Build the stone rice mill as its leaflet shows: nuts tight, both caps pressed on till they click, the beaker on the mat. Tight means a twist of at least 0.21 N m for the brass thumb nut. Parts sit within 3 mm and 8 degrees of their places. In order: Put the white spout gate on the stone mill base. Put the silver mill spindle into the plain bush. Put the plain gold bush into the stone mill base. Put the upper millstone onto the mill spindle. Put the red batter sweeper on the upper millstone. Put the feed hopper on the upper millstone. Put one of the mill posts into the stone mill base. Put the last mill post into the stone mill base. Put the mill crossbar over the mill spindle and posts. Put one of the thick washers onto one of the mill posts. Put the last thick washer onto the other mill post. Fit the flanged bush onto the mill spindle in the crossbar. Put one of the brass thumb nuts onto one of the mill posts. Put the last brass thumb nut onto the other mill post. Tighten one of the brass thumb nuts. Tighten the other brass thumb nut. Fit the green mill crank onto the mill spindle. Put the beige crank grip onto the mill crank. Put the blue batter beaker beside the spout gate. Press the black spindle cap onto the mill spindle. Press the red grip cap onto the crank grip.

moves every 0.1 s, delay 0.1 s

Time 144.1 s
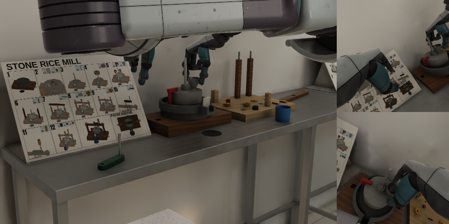C515 R523565620485599494437495577035t521520653i521596655m509555588e658493638 L478549555489590542541542419026t522474653i522409655m509446593e470504398

R504477503502497500500
R503477501503496500500
R504482503504494499500e508487499
R507487507506491499500e514490499
R513492515507488499500e523492498
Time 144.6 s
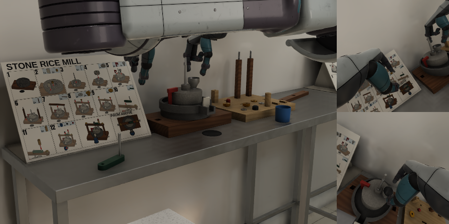C515 R524556621485599497433492573033t521521653i521594655m509555592e661488638 L478549555489590542541542419026t522474653i522409655m509446593e470504398

R520497521509485499500e534498498
R525499526510484500500e538498496
R528503527511483500500
R526497528511483500500
R527502527510483499500
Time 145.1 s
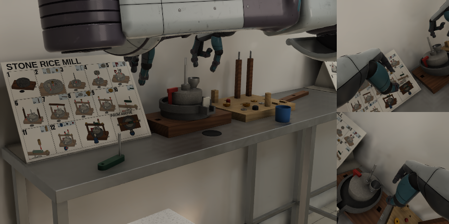C515 R534553632485598509417483552032t521522653i521594655m509555592e677486636 L478549556489590542541542419026t522474653i522409655m509446593e470503398

R526501527510483499500
R526501527511483499500e535497491 Le499500500
R526500527511483500500e533495490
R527500527511483500500 Le500502499
R527498528510483500500
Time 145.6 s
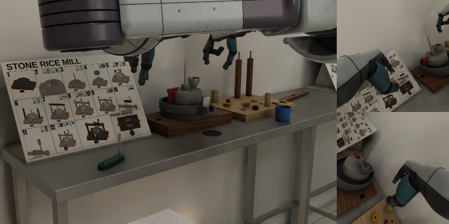C515 R546554646482596523405477521032t521522653i521594655m509555592e695486632 L478549555489590542541542419026t522474653i522409655m509446593e470503398

R527503527510483498500
R525500527510484499500
R524501525510484499500e518493491
R524501525510485499500e518500492
R523500524510485499500e519512493
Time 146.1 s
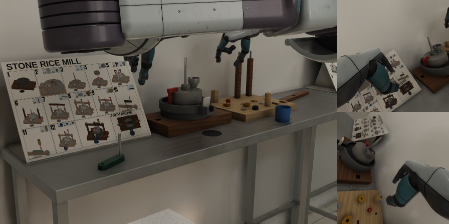C515 R559554660474591534403477489032t521522653i521594655m509555592e707484627 L478549555489590542541542419026t522474653i522409655m509446593e470504398

R524501524509485499500e520526493 Le500501500
R526502526510484499500e518529493
R527501527511483499500
R527501528511483499500
R526501526510484499500
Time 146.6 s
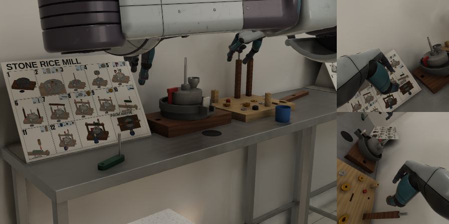C515 R569554672466585541409481463032t521522653i521594655m509555592e717494624 L478549555489590542541542419026t522474653i522409655m509446593e470504398

R522501525509486499500
R518501522508488499500
R509505520506492499500
R499508519504495499500
R492509516e484501509
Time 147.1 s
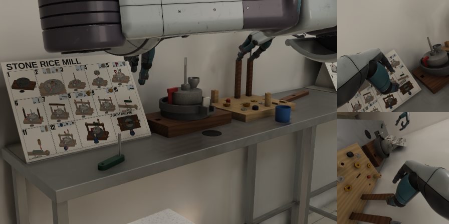C515 R580554685456578544421490439032t521522653i521594655m509555592e719499623 L478549555489590542541542419026t522474653i522409655m509446593e470504398

R490508514501499500500e485500508
R493506509
R496503505500500500500
hold
R500500501
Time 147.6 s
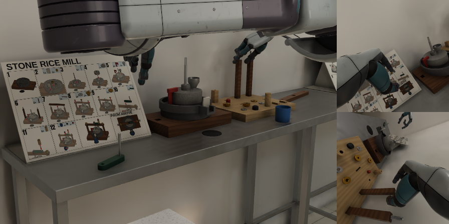C515 R577558691455578544423491437032t521522653i521594655m509555592e713500626 L478549556489590542541542419026t522474653i522409655m509446593e470504398

hold
hold
hold
R498503504t500503500i500496500
R496505508500499500500t500505500i501494500
R495506508i501494500
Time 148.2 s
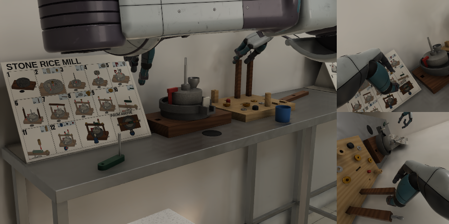C515 R576558692455578544423491437032t521522653i521594655m509555592e712500626 L478549555489590542541542419026t522474653i522409655m509446593e470504398

R495504506t500504500i501494500
Rt500504500i500494500
Rt500504500i500494500
Rt500504500i500494500
Rt500505500i501494500
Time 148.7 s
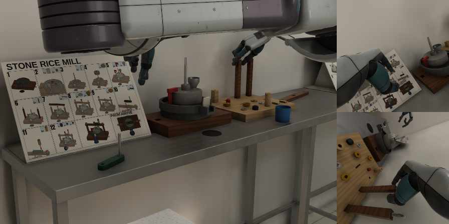C515 R575560694455578544423491436020t521528653i523584655m509555592e709502627 L478549556489590542541542419026t522474653i522409655m509446593e470504398

Rt500505500i501494500
Rt500505500i501494500
Rt500505500i501494500
Rt500505500i501494500
Rt500505500i501494500
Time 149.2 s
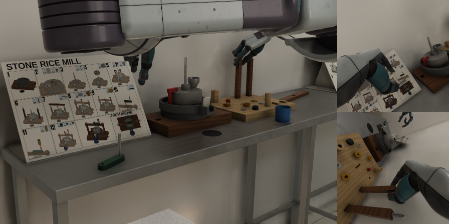C515 R575560694455578544423491436009t521535653i524575655m509555592e709502627 L478549555489590542541542419026t522474653i522409655m509446593e470504398

Rt500503499i500496499
Rt501509497i501491496m500500497
Rt501516495i502485494m500499496
Rt502517495i503484494
Rm500500496
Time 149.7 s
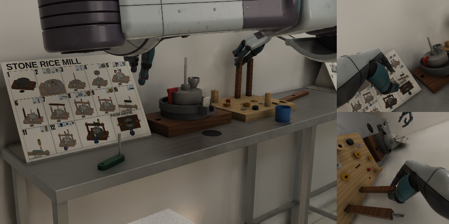C515 R575560694455578544423491436006t521537653i524572655m509555590e709502627 L478549555489590542541542419026t522474653i522409655m509446593e470504398

Rm500500496
Rm500500496
Rm500500496
hold
Rm500500496
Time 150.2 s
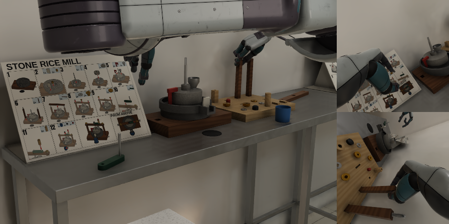C515 R575560694455578544423491436005t522538653i525572655m509554584e709502627 L478549555489590542541542419026t522474653i522409655m509446593e470504398

R500493500
R500481500m500501497
R500465500e504487498
R500452499e502482499
R498444498e501481499
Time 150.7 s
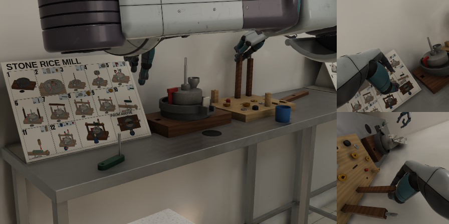C515 R575553694455578544423491436006t522538653i525572655m509555580e710499627 L478549556489590542541542419026t522474653i522409655m509446593e470504398

R495440495e497481501
R487447488e494481502
R476455479e491482503
R465469469e487484505
R458484463e483488506
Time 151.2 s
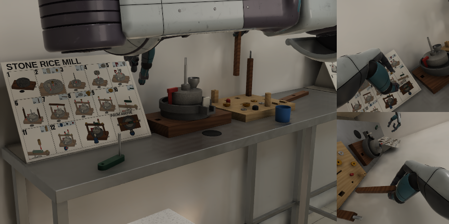C515 R570526690455578544423492436006t521538653i525572655m509555580e708490627 L478549556489590542541542419026t522474653i522409655m509446593e470503398

R455493461e480490507
R455498460e478489507
R455500460e476487507
R455500459e474487507
R455499459e472488507
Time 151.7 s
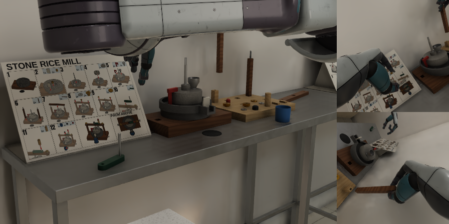C515 R549522671455578544423492437006t521538653i525572655m509555580e698484631 L478549556489590542541542419026t522474653i522409655m509446593e470504398

R455499459e470485506
R455500459e465484506
R455500459500500501500e465481504
R455499459e461480503
R455500460e458481502
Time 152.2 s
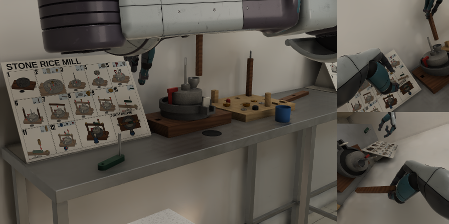C515 R526522650455578544423492437006t521538653i525572655m509555580e681475634 L478549556489590542541542419026t522474653i522409655m509446593e470504398

R454498460e456479500
R454500460e452480498
R455500459e452478495
R457500458
R464498453
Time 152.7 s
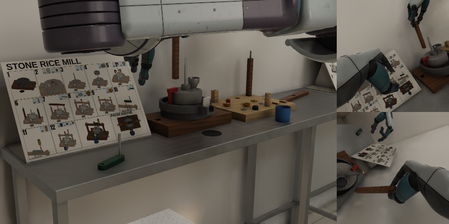C515 R504523630455578544423492437006t521538653i525572655m509555580e659465633 L478549555489590542541542419026t522474653i522409655m509446593e470504398

R474500448e466482491
R484500445
R490500446
R494506452
R495515463
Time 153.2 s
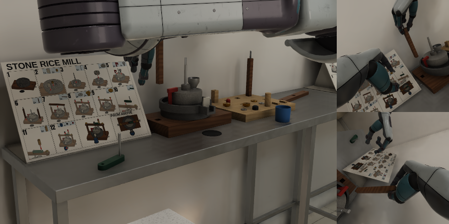C515 R492522605455578544423492437006t521538653i525572655m509555580e642457629 L478549555489590542541542419026t522474653i522409655m509446593e470504398

R497528476
R498539488e487527506
R500544496500501500500e492531508
R500540500t503516496m500501499
R501531500
